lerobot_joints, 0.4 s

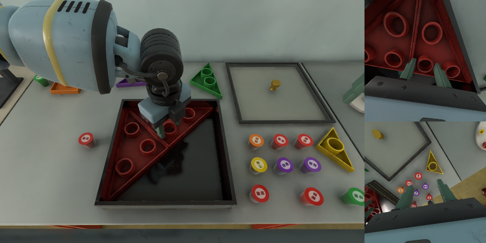R joints 146 70 -95 118 -75 102 -106, 425 -349 178, 0 -1 -100, -43 -90 1, 60. L joints 133 18 -106 104 -83 76 -52, 463 35 35, 0 0 -100, 71 -70 0, 46. Torso joints 329. Base. Head 0 55. Camera 211 0 418, 58 0 -82, 0 -100 0
{"right_j1.pos": 146.1, "right_j2.pos": 70.2, "right_j3.pos": -94.7, "right_j4.pos": 117.9, "right_j5.pos": -74.6, "right_j6.pos": 102.1, "right_j7.pos": -105.8, "right_grip.pos": 54, "left_j1.pos": 133.4, "left_j2.pos": 18.3, "left_j3.pos": -105.7, "left_j4.pos": 103.9, "left_j5.pos": -82.6, "left_j6.pos": 75.7, "left_j7.pos": -51.5, "left_grip.pos": 42, "t1.pos": 328.5, "forward.pos": 0.0, "left.pos": 0.0, "turn_left.pos": 0.0, "pan.pos": 0.1, "tilt.pos": 54.9}

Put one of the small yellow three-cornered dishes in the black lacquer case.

{"right_j1.pos": 146.0, "right_j2.pos": 70.1, "right_j3.pos": -94.8, "right_j4.pos": 117.9, "right_j5.pos": -74.6, "right_j6.pos": 102.0, "right_j7.pos": -105.6, "right_grip.pos": 54, "left_j1.pos": 136.8, "left_j2.pos": 21.4, "left_j3.pos": -104.7, "left_j4.pos": 106.1, "left_j5.pos": -79.4, "left_j6.pos": 77.4, "left_j7.pos": -54.0, "left_grip.pos": 42, "t1.pos": 329.3, "forward.pos": -0.1, "left.pos": 0.0, "turn_left.pos": 0.0, "pan.pos": 0.0, "tilt.pos": 54.8}
